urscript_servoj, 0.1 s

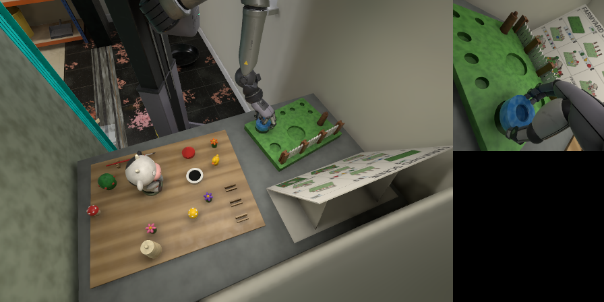R joints 121 -7 -15 124 1 34 30, 437 -247 64, 1 2 -100, 89 -46 0, 51, tips 13 7 105, 20 70 105, 5 70 105, -8 36 46. Torso joints 827. Base. Camera 387 -808 702, -9 53 -84, 98 19 1
servoj([2.1178, -0.1225, -0.2602, 2.1561, 0.0234, 0.6016, 0.5164])
rq_move(95)
set_thumb([0.013, 0.007, 0.105])
set_index([0.020, 0.070, 0.105])
set_middle([0.005, 0.070, 0.105])
set_ring([-0.008, 0.036, 0.046])
set_torso([0.827])
set_base([0.000, 0.000, 0.0000])

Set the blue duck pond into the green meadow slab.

servoj([2.0672, -0.1201, -0.2582, 2.1285, 0.0381, 0.6249, 0.5154])
rq_move(142)
set_thumb([0.013, 0.022, 0.104])
set_index([0.018, 0.062, 0.105])
set_middle([0.005, 0.063, 0.104])
set_ring([-0.008, 0.036, 0.047])
set_base([0.000, 0.000, 0.0002])
